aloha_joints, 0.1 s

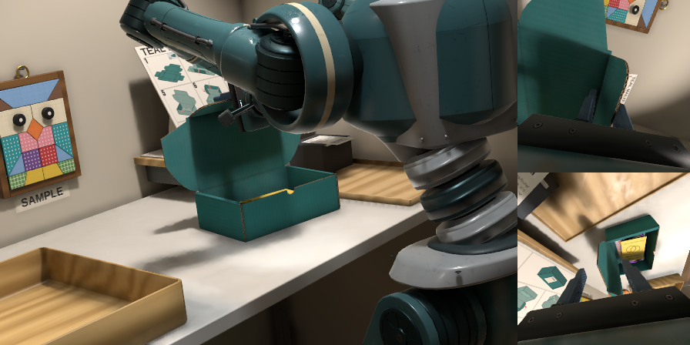R joints 82 22 -60 53 91 -91 -64, 622 -128 1007, 5 48 -88, -100 -3 -7, 65. L joints 109 18 -128 112 18 -88 37, 577 94 1021, 98 15 -17, 16 4 99, 26. Torso joints 365. Base. Camera -955 792 1273, 87 -43 -23, -47 -88 -12
[1.906, 0.307, -2.229, 1.959, 0.307, -1.541, 0.640, 0.24, 1.436, 0.392, -1.042, 0.918, 1.593, -1.593, -1.121, 0.59, 0.365, 0.000, 0.000, 0.000]

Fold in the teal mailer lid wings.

[1.953, 0.343, -2.177, 1.952, 0.428, -1.453, 0.554, 0.51, 1.437, 0.391, -1.042, 0.916, 1.593, -1.593, -1.122, 0.59, 0.365, 0.000, 0.000, 0.000]
